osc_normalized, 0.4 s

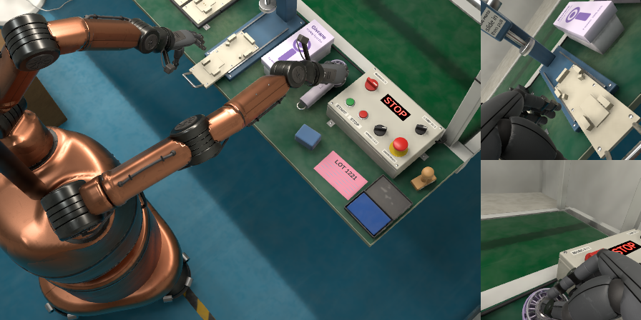R 815 -239 82, 56 36 -74, 56 -83 2, 0, tips 13 29 105, 14 46 106, 5 36 62, -8 34 55. L 518 45 109, 0 0 -100, -100 0 0, 81, tips 13 10 103, 18 -89 104, 3 -89 105, -11 -90 102. Camera 112 -803 1513, 21 34 -92, 77 -64 -6

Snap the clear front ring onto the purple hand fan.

[-0.037, -0.006, 0.178, 0.000, 0.000, 0.000, -0.50, 0.000, -0.163, -0.006, 0.002, 0.181, -0.011, 0.000, 0.000, 0.000, 0.000, 0.000, 0.000, 0.000, 0.000, 0.000, 0.000, 0.000, 0.000, -1.00, 0.000, 0.000, 0.000, 0.000, 0.000, 0.000, 0.000, 0.000, 0.000, 0.000, 0.000, 0.000]
